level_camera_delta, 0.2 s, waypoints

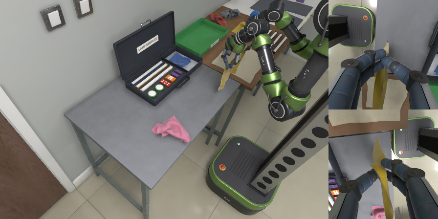R 495 683 1032, 3 100 -2, 77 -3 -63, 0, tips 0 -6 147, 12 5 148, -12 5 147. L 365 683 870, 3 100 -2, -78 3 62, 0, tips 0 6 146, 12 -4 147, -12 -5 148. Base. Camera 1761, 4 77 63, 100 -5 0

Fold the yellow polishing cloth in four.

R500500500500500500501t500513493i500488494m500490495 L500500500t500488494i500510496m500511495 B500500500
